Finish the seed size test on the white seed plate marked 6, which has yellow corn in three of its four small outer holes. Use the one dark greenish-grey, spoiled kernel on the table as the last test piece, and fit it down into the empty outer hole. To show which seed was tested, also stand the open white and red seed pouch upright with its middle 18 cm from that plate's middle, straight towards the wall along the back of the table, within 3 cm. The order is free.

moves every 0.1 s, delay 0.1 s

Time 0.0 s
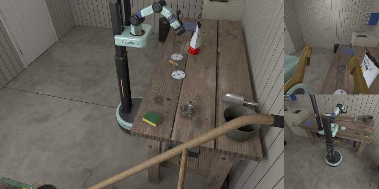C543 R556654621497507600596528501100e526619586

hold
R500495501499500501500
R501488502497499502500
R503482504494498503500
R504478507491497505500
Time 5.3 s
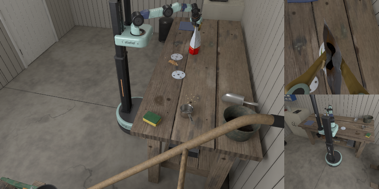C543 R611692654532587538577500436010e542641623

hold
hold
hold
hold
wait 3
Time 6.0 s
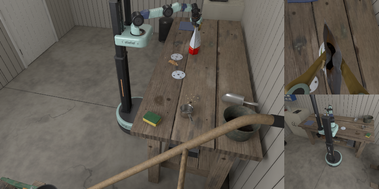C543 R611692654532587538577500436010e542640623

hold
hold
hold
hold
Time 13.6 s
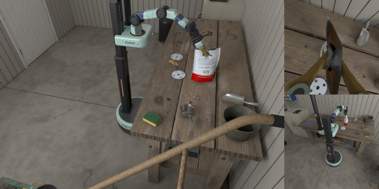C543 R606691553556582488479500402001e532628586

hold
hold
hold
hold
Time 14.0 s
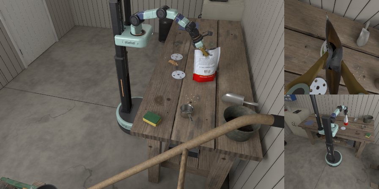C543 R606691553556582488479500402001e532628586

hold
hold
hold
hold
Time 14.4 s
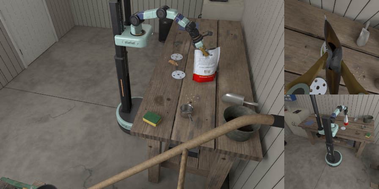C543 R606691553556582488479500402001e532628586

hold
hold
R499500500500500500540
R500500500500500500540
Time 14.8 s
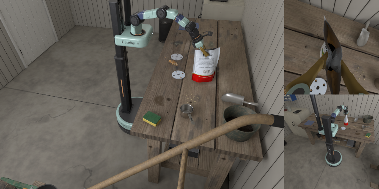C543 R606691553556582488479500402001e532628586

R500499500500500500540
R499498501500500500540
R499499501500500500540
R499500500500500500520
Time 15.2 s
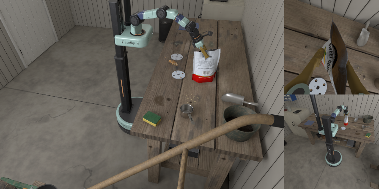C543 R606691553556582488479500402053e532629586

hold
hold
R499498500
R496493501
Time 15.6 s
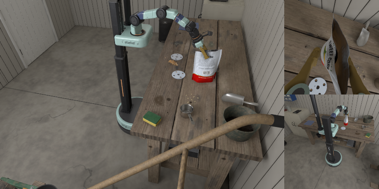C543 R606691553556582488479500402060e532629586

R491485502
R486477502
R483472503
R483471503
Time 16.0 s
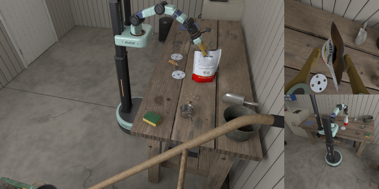C543 R602684554556582488479500402060e529622587

R484474502
R488481502
R493488501
hold
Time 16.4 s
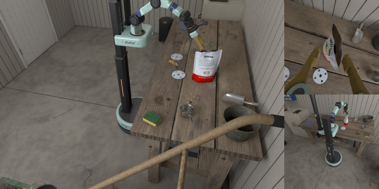C543 R596674555556582488479500402060e523613590

hold
hold
hold
hold
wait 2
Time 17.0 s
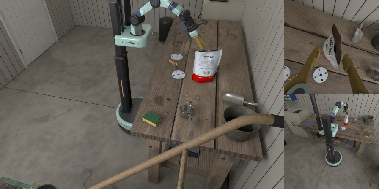C543 R596673555556582488479500402060e522612590

R494500496498497502497
R487501492495493504494
R478504488491488507500
R470507485489485510488
R462510483488481513500
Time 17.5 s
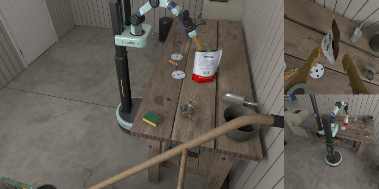C543 R591674553552584488489492401058e520611589

R456512482487477515495
R452515484488474517500
R449517487490473517494
R449518489492473516500
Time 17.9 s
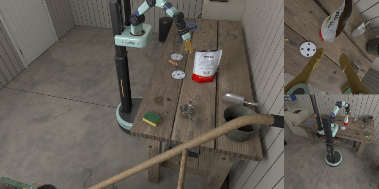C543 R573679546538592487524477406043e516609587

R449519492493472516494
R449520496495472516500
R449519499497471515495
R449519501499471514500
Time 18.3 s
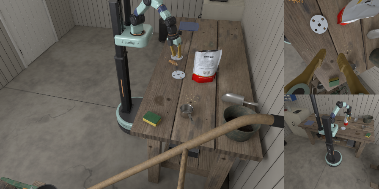C543 R551687544521597490564479426031e510607585

R451518504501472513496
R458516506502475511500
R466513506502479509500
R475509505502485507500
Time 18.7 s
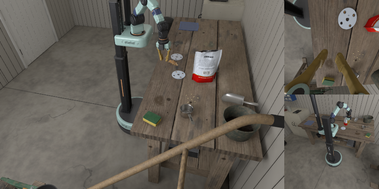C543 R531694546507600497590492458022e506606584

R483505504502490505500
R492502502501495503500
R497501501
hold
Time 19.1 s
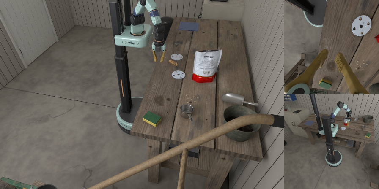C543 R524697548500600500596500473022e505606583

R500500500500500500500
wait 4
R501501500
hold
hold
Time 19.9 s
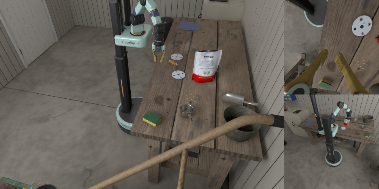C543 R524697548500600500596500473022e505606583

hold
R500502500
R500506500e500506500
R500512500e500513500
R500518500e500519500
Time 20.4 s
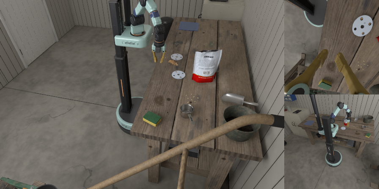C543 R524699548500600500596500473022e505607583

R500524500e501522499
R500527500e501524497
R500524500e501523499
R500521500e500521500
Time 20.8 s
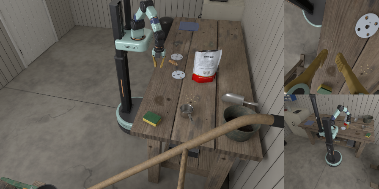C543 R524709548500600500596500473022e505616582

R500520500e500520500
R500519500e500520500
R500519500e500520500
R500520500e500520500
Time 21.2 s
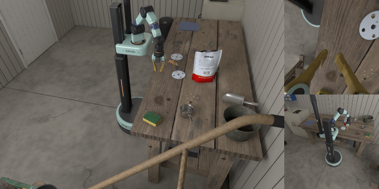C543 R524718548500600500596500473022e505625582

R500520500e500520500
R500520500e500521500
R500520499e500521500
R500520500e500521500
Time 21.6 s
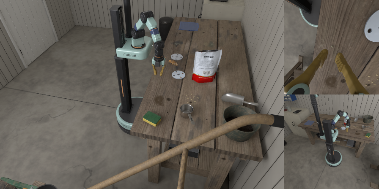C543 R524727548500600500596500473022e505634582

R500520500e500520500
R500517500e499519501
R500511500e498516503
R500505500
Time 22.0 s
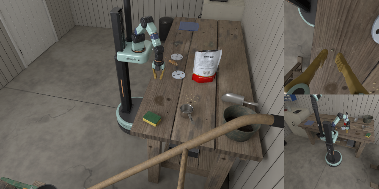C543 R524734548500600500596500473022e505642582

hold
hold
hold
hold
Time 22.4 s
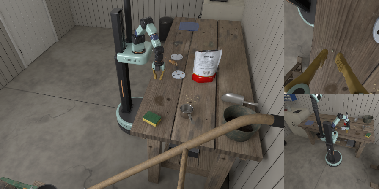C543 R524735548500600500596500473022e505644583

R501506501
R502511502
R502513501
R501511500
R500508500
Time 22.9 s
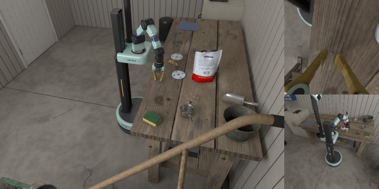C543 R524739548500600500596500473022e506646581

R500506500
hold
R500502500
R500502500501500500497
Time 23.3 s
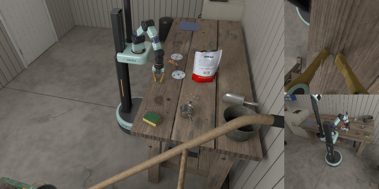C543 R525741548500600500596500473022e507647580

hold
hold
R500502500500500500496
hold
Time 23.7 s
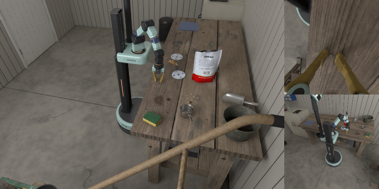C543 R524741548500600500596500473020e507647580

hold
R497502501500500500492
R494502502
R492501502
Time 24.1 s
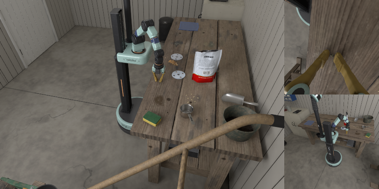C543 R524741549500600500596500473011e506647580

R491502502501500501503
R491502502
R491502503
R491502503500500500500
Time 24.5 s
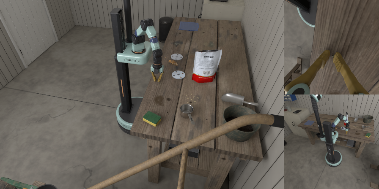C543 R521741549500600500596500473012e505646581

R490502502
R490502502
R491502502
hold
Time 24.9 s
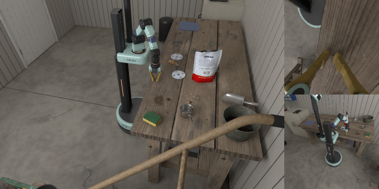C543 R518741550501600500596499473013e503645581

R497503501
hold
hold
hold
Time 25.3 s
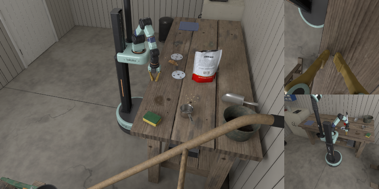C543 R517741551501600500596499473013e503644582

hold
hold
R495502501
R492502501
